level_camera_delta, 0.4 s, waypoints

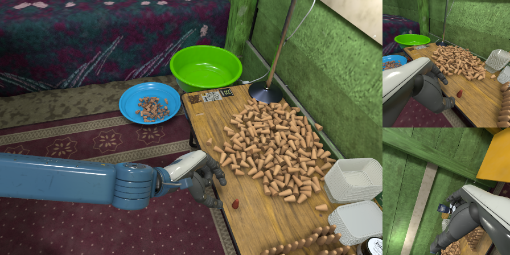R 224 348 -70, 35 -12 93, 89 36 -29, 136, tips 21 -15 175, 30 148 177, 6 149 178, -18 150 173, -40 147 146. L 102 636 340, 66 73 -16, -23 0 -97, 28, tips 21 -32 176, 21 -100 178, 9 -62 105, -14 -57 94, -31 -56 84. Camera 985, 3 74 67, 100 -4 0

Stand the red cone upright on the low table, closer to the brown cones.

R500500500500500500500 L506502496500500500494t500495500i500505500m500500500r500500500l500500500
